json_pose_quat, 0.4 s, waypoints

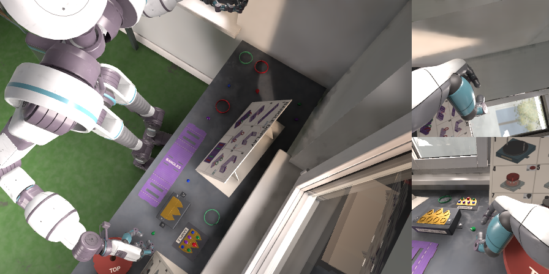R 276 -498 25, 24 50 -83, 90 -43 0, 12, tips 24 35 133, 26 81 135, 8 54 93. L 377 366 432, 44 -83 34, -90 -42 13, 12, tips 24 -36 133, 26 -81 135, 9 -54 93. Camera 513 -391 1420, -9 26 -96, 96 29 -1
{"right": {"position": [0.276, -0.498, 0.025], "rotation": [0.155, -0.809, -0.511, -0.247], "gripper": 0.012, "thumb": [0.024, 0.035, 0.133], "index": [0.026, 0.081, 0.135], "middle": [0.008, 0.054, 0.093]}, "left": {"position": [0.377, 0.366, 0.432], "rotation": [0.472, 0.510, -0.261, 0.670], "gripper": 0.012, "thumb": [0.024, -0.036, 0.133], "index": [0.026, -0.081, 0.135], "middle": [0.009, -0.054, 0.093]}}

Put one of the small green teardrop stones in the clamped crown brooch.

{"right": {"position": [0.295, -0.477, 0.022], "rotation": [0.156, -0.807, -0.514, -0.246], "index": [0.025, 0.081, 0.135]}, "left": {"rotation": [0.471, 0.511, -0.261, 0.670], "gripper": 0.011, "thumb": [0.024, -0.035, 0.133]}}
